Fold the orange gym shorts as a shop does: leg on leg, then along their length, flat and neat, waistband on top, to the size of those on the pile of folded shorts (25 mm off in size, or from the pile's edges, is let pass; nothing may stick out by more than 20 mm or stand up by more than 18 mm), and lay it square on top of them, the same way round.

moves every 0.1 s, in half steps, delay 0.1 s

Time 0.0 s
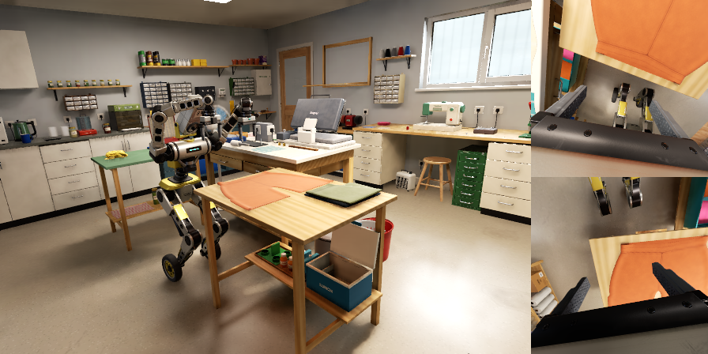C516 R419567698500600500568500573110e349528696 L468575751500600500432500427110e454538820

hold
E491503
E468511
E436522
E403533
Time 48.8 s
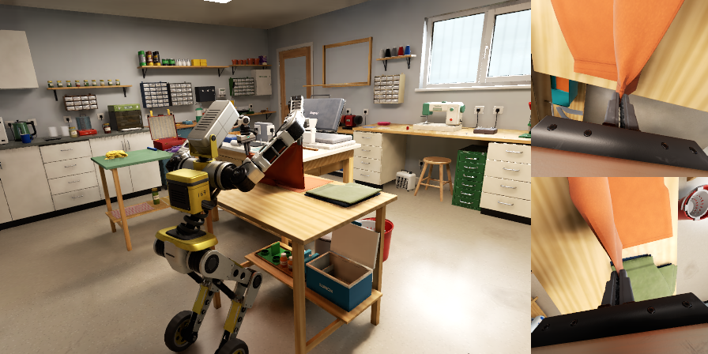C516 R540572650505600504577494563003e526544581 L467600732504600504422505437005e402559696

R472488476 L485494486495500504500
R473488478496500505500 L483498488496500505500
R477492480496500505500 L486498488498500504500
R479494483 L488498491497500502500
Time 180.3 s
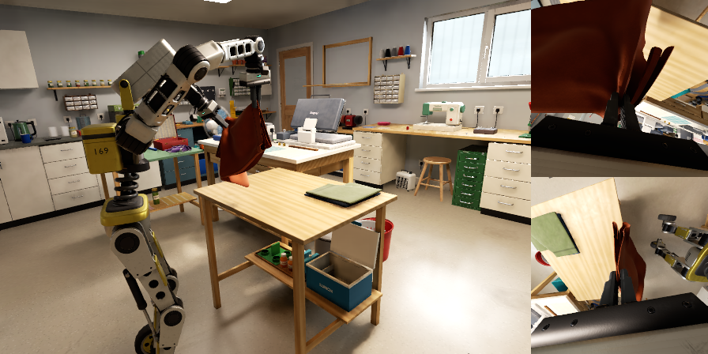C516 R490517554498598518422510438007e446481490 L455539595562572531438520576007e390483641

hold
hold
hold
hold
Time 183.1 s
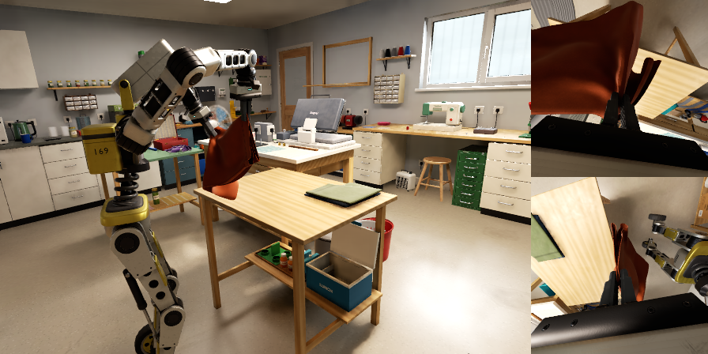C516 R479531545491598517422504437007e446485475 L442549585543588521438512577007e393484640

R494538493500500506500 L491530495499500508500
R496540494500500506500 L491532496500500506500
R496542494500498504500 L493532497500500504500
R497540497500498504500 L494532498500500504500
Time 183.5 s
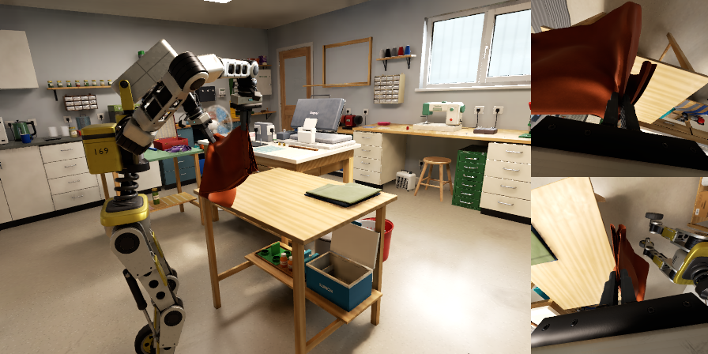C516 R478540544487598517423501437007e448488473 L440556584539590521437509577007e396487639

R499538497500500504500 L496530499
R500540500e515528489 L498530499e510506495
R501538498502500501500 L500530500e510506495
R501538498504500501500 L500530500e512508496
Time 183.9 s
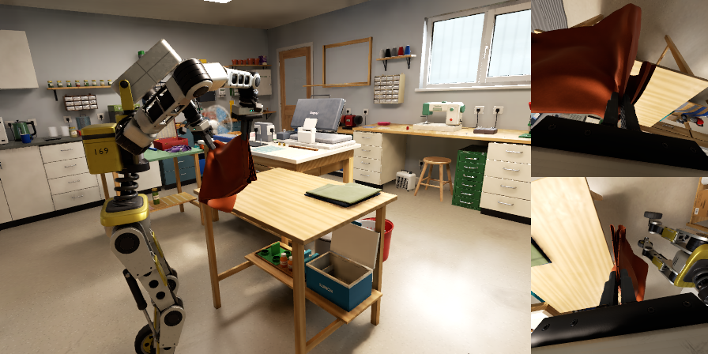C516 R478549544485597518423499437007e451493471 L439563584538590521437509577007e399489638

R500538500503500503500 L498530499e512510496
R502538501 L498530499e514512497
R503538499502500501500 L500530500e514512497
R503538499504500501500 L500530500e514512497
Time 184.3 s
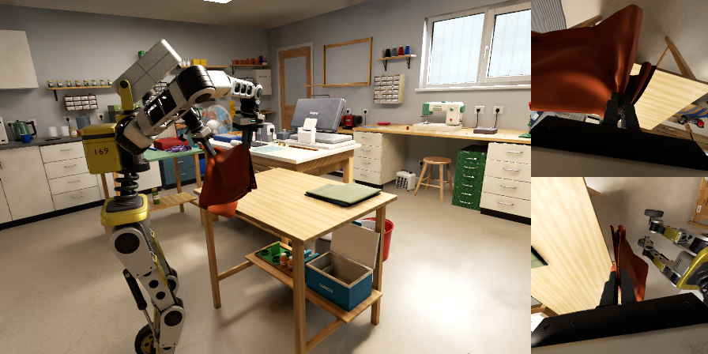C516 R479557544483597519423499437007e453496470 L439570584538590521437509577007e402491637

R502538501 L500530500e512512496
R504536501502500501500 L500530500e512512496
R506538502503500503500 L499530502e514514497
R506538502 L500530500e514514497
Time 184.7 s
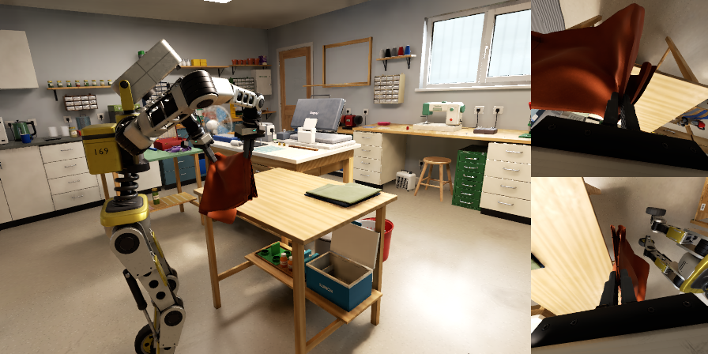C516 R479566544482596521423499436007e455500470 L439577584538590521437509577007e406494636

R506534502502500501500e511526498 L502528501e512512496
R506528502502500501500e513532494 L500524500e510512497
R506524500 L500518500e508508497
R504520501 L500516500
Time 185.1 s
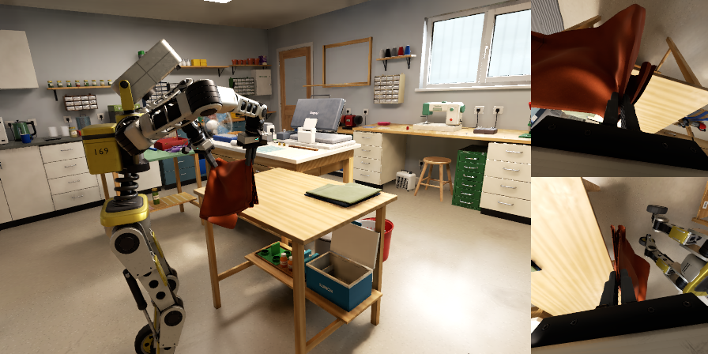C516 R481573544481595522423499437007e458506470 L440582584538590521437509577007e408497635

R503514503502500501500 L500510500
R502510501 L499506502
L500504500
R500500500
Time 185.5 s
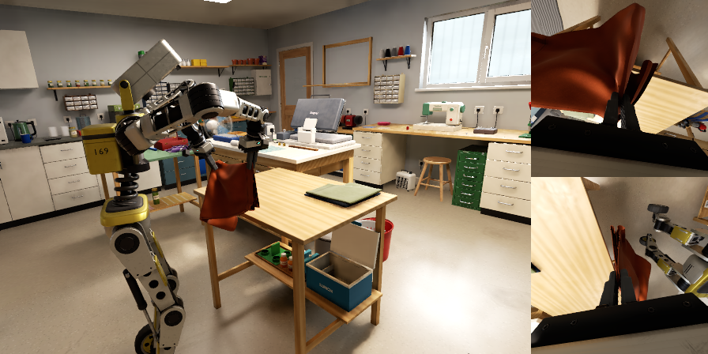C516 R481575545480595523423499437007e458507470 L440584585538590521437509577007e409498635

hold
hold
hold
hold
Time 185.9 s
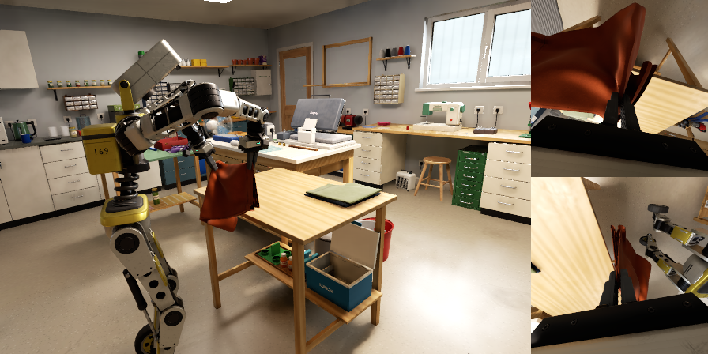C516 R481575545480595523423499437007e458507470 L440584584538590521437509577007e409498634

hold
R500502500 L500500500
R500510500e500512500 L500510500e499510502
R500526500e500528500 L500526500e499526502
R500542500e500540500 L500540500e499540502
R500550500e500546500 L500550500e502546501
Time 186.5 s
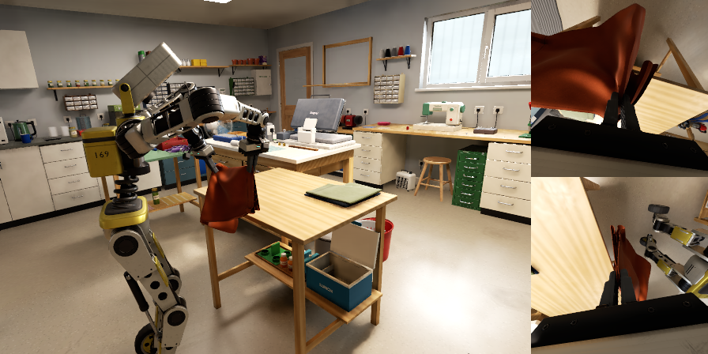C516 R481581545480595523423499437007e459512470 L440590584538590521437509577007e409504635

R500552500e503548499 L499552502e502548501
R500546500e501544498 L500546500e502544501
R500538500e498540499 L498538499e497538501
R500524500e496534499 L498524499e492530503
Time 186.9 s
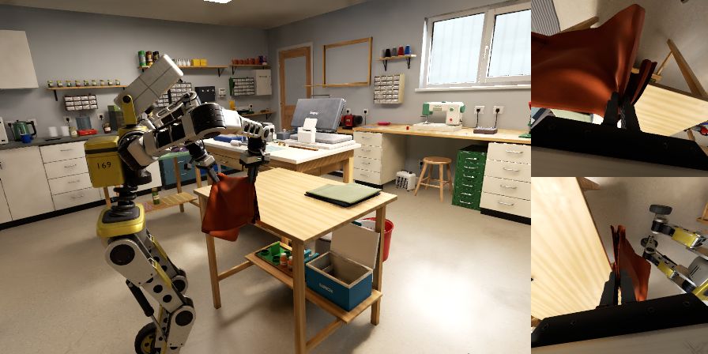C516 R481591545480595523423500437007e459522470 L440601585538590521437509577007e410514634

Le494514504
R500500500 L500500500
hold
hold
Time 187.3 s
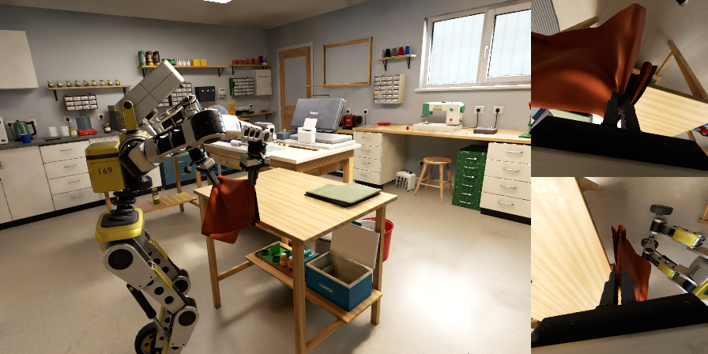C516 R481593545480595523423499437007e458525470 L440602585538590521437509577007e409516635

hold
hold
hold
hold
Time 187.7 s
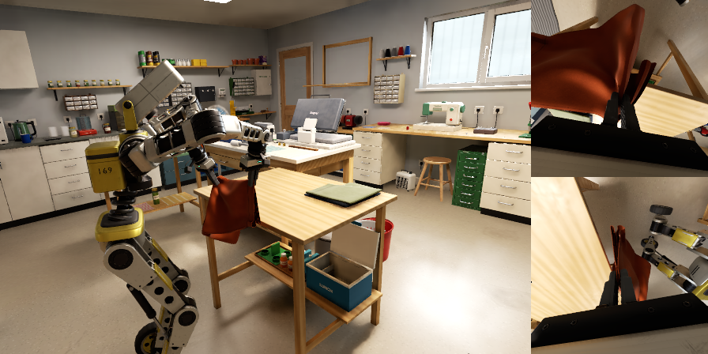C516 R481593545480595523423499437007e458525470 L440602585538590521437509577007e409516635

R501500503 L501500503500502500500
R503502503501502498500 L504502506
R505506508 L507502509
R508510512502500501500 L510504513498500499500
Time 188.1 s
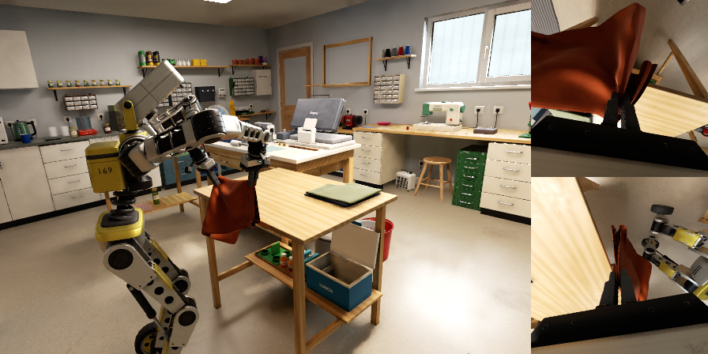C516 R482593546481595524422500437007e459525471 L441602586538590521437509578007e409516636

R511514515 L512506518
R515516517 L514506520
R516516519502500501500 L517506524
R517518522 L520508525498500499500
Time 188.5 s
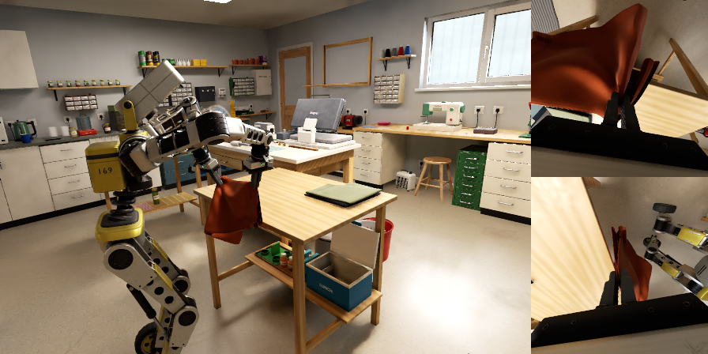C516 R485597549480595525422500437007e461527475 L444604590538590520437510577007e407518640

R519520522502500501500 L521510528
R519520522502500501500 L521510528498500499500
R517518522 L522508526498500499500
R520518521502502501500 L520508525498500499500
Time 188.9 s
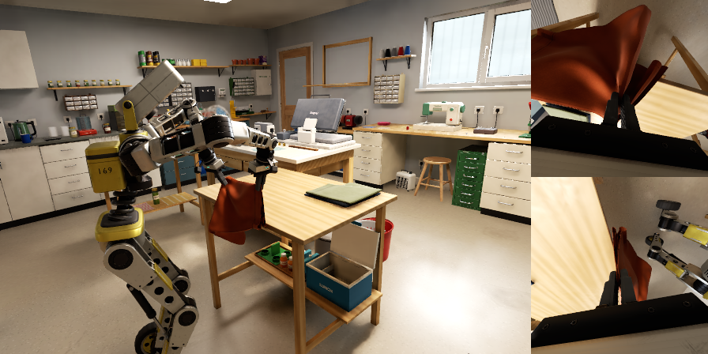C516 R489601554479594526422500437007e464530481 L449606596538591518438511577007e404521645

R520518521 L523510524499500497500
R520518521 L523510524497500497500e493508512
R521516519 L523508524e491502512
R519518518 L524508522498500499500
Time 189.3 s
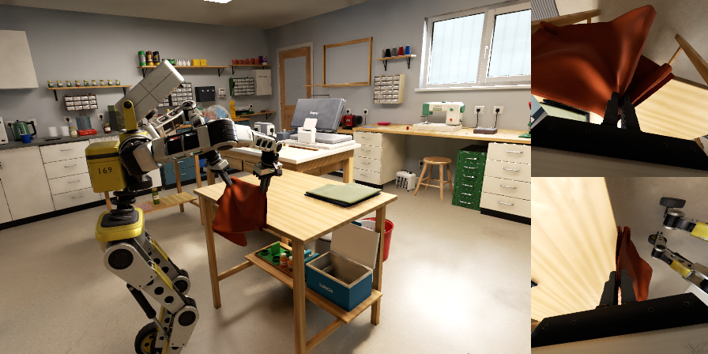C516 R494605559479594526422500437007e466534487 L454608601540590516438513577007e403522648

R521518517500500500500 L526510521497500501500
R523516518 L526510521
R523516519 L527508523496502499500
R521514519501502498500 L528508522
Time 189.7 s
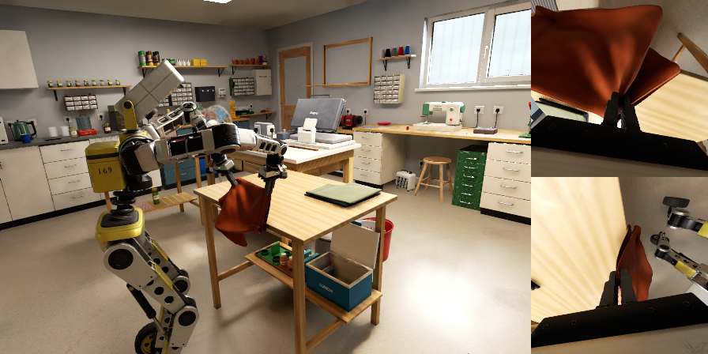C516 R498609563479594526422500437007e467538494 L460611606539591514438515577007e402525650

R523514519 L527510523496502500500
R525514518501502498500 L528510522496504500500
R523516518501504496500 L527508523496504500500
R521514517501504496500 L526508523497504501500
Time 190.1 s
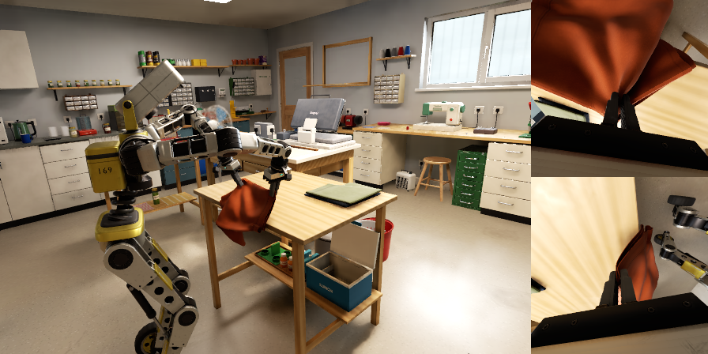C516 R504612567481594527421502439007e467542500 L466613611539592510440517578007e401528652

R521514517500504496500 L526510521496504500500
R521514517 L528510522495504502500
R518516515501504496500 L526510521495504502500
R516514515501504496500 L524508520495506502500
